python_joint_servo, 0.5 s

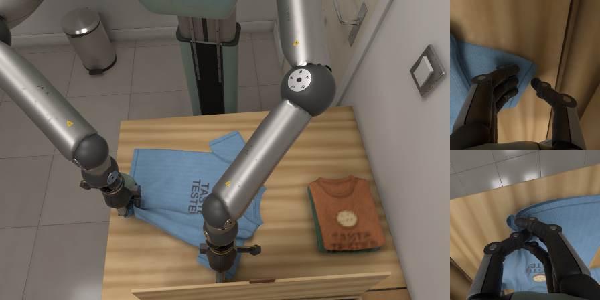R joints 93 15 -127 82 -55 7 -26, 557 -111 64, 0 -1 -100, -100 -9 0, 0, tips 0 1 140, 23 -7 141, 0 16 149, -23 -5 141. L joints 82 16 -120 58 -49 -1 -38, 685 178 23, 23 2 -97, 97 8 23, 20, tips 0 19 145, 23 -18 147, 0 -19 147, -23 -19 147. Torso joints 839. Base. Camera 791 221 925, -46 -9 -88, -16 99 -2
right.servo_j([1.624, 0.257, -2.211, 1.434, -0.961, 0.126, -0.461])
right.gripper.move(0.000)
right.move_thumb(0.000, 0.001, 0.140)
right.move_index(0.023, -0.007, 0.141)
right.move_middle(0.000, 0.016, 0.149)
right.move_ring(-0.023, -0.005, 0.141)
left.servo_j([1.427, 0.280, -2.100, 1.005, -0.864, -0.017, -0.667])
left.gripper.move(0.020)
left.move_thumb(0.000, 0.019, 0.145)
left.move_index(0.023, -0.018, 0.147)
left.move_middle(0.000, -0.019, 0.147)
left.move_ring(-0.023, -0.019, 0.147)
torso.move(0.839)
base.move(0.000, 0.000, 0.000)

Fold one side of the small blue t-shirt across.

right.move_thumb(0.000, 0.014, 0.132)
right.move_index(0.023, -0.006, 0.140)
right.move_middle(0.000, -0.008, 0.140)
right.move_ring(-0.023, -0.006, 0.141)
left.servo_j([1.431, 0.280, -2.101, 0.996, -0.865, -0.013, -0.675])
left.gripper.move(0.023)
left.move_thumb(0.000, 0.021, 0.145)
left.move_index(0.023, -0.020, 0.147)
left.move_middle(0.000, -0.021, 0.147)
left.move_ring(-0.023, -0.021, 0.147)
